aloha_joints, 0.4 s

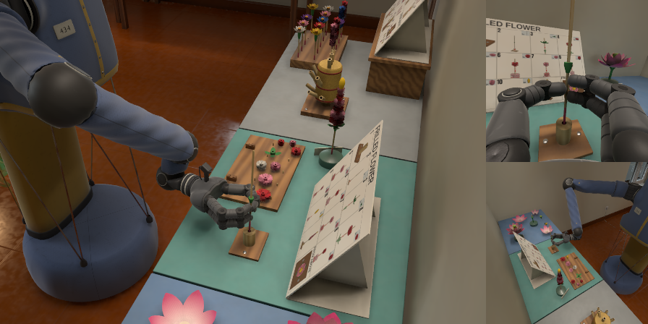R joints 100 32 -140 115 -66 -103 -70, 858 -296 125, 98 -18 4, -18 -98 0, 0, tips 0 -12 158, 15 10 159, -15 10 159. Torso joints 569. Camera 1182 -1127 981, -31 72 -62, 92 40 1
[1.737, 0.564, -2.446, 2.013, -1.151, -1.803, -1.217, 0.00, 0.000, -0.012, 0.158, 0.015, 0.010, 0.159, -0.015, 0.010, 0.159, 0.569]

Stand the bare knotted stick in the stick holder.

[1.724, 0.556, -2.452, 2.000, -1.149, -1.810, -1.208, 0.00, 0.000, -0.008, 0.157, 0.015, 0.006, 0.157, -0.015, 0.006, 0.157, 0.569]
